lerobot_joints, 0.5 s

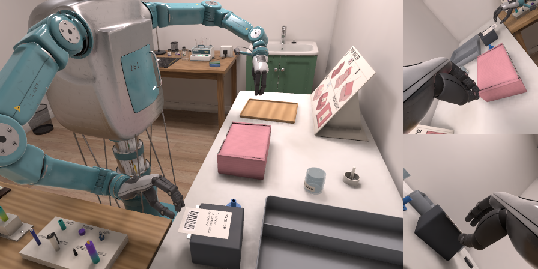R joints 24 70 -94 112 -73 -89 126, 365 -376 91, 80 -25 -55, 57 4 82, 28, tips 15 25 124, 21 69 125, 4 68 125. L joints 91 50 -105 87 -48 41 122, 508 182 181, -1 -18 -98, -33 93 -17, 0, tips 15 -43 124, 21 -53 125, 4 -50 125. Torso joints 378. Base. Camera 576 -777 553, -26 82 -50, 96 27 -6
{"right_j1.pos": 24.0, "right_j2.pos": 69.6, "right_j3.pos": -94.1, "right_j4.pos": 112.0, "right_j5.pos": -73.0, "right_j6.pos": -88.6, "right_j7.pos": 125.8, "right_grip.pos": 29, "right_thumb_x.pos": 15.1, "right_thumb_y.pos": 25.3, "right_thumb_z.pos": 123.9, "right_index_x.pos": 21.0, "right_index_y.pos": 68.7, "right_index_z.pos": 125.1, "right_middle_x.pos": 4.2, "right_middle_y.pos": 68.3, "right_middle_z.pos": 124.9, "left_j1.pos": 91.3, "left_j2.pos": 50.4, "left_j3.pos": -105.0, "left_j4.pos": 86.7, "left_j5.pos": -47.8, "left_j6.pos": 41.3, "left_j7.pos": 121.8, "left_grip.pos": 0, "left_thumb_x.pos": 14.8, "left_thumb_y.pos": -42.8, "left_thumb_z.pos": 124.3, "left_index_x.pos": 21.4, "left_index_y.pos": -52.5, "left_index_z.pos": 125.3, "left_middle_x.pos": 4.3, "left_middle_y.pos": -50.3, "left_middle_z.pos": 125.4, "t1.pos": 378.1, "forward.pos": 0.0, "left.pos": 0.0, "turn_left.pos": 0.0}

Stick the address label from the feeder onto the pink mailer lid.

{"right_j1.pos": 26.1, "right_j2.pos": 67.4, "right_j3.pos": -91.9, "right_j4.pos": 105.8, "right_j5.pos": -71.1, "right_j6.pos": -84.1, "right_j7.pos": 129.1, "right_grip.pos": 30, "right_thumb_x.pos": 15.2, "right_thumb_y.pos": 25.0, "right_thumb_z.pos": 124.0, "right_index_x.pos": 21.0, "right_index_y.pos": 68.8, "right_index_z.pos": 125.1, "right_middle_x.pos": 4.2, "right_middle_y.pos": 68.5, "right_middle_z.pos": 125.0, "left_j1.pos": 91.2, "left_j2.pos": 50.4, "left_j3.pos": -105.0, "left_j4.pos": 86.6, "left_j5.pos": -47.7, "left_j6.pos": 41.3, "left_j7.pos": 121.7, "left_grip.pos": 0, "left_thumb_x.pos": 14.8, "left_thumb_y.pos": -46.0, "left_thumb_z.pos": 122.4, "left_index_x.pos": 21.3, "left_index_y.pos": -50.1, "left_index_z.pos": 124.4, "left_middle_x.pos": 4.4, "left_middle_y.pos": -49.3, "left_middle_z.pos": 125.0, "t1.pos": 378.2, "forward.pos": 0.1, "left.pos": 0.1, "turn_left.pos": 0.0}
